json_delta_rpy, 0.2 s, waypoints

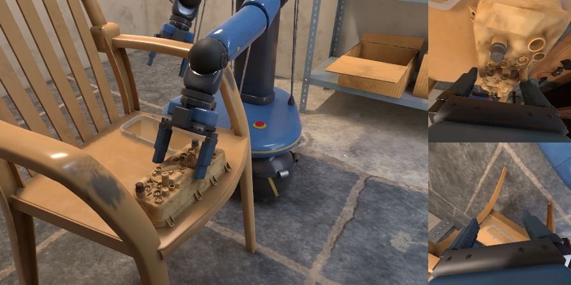R 339 -58 524, 49 -5 -87, -68 60 -42, 94. L 680 273 485, 51 2 -86, -4 100 0, 94. Camera 1138 681 905, -70 -49 -52, -57 82 0

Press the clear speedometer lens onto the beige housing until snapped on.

{"right": {"position": {"x": 0.0, "y": 0.0, "z": -0.1}}, "left": {"position": {"x": -0.6, "y": -0.4, "z": -0.9}, "grip": 0.99}}
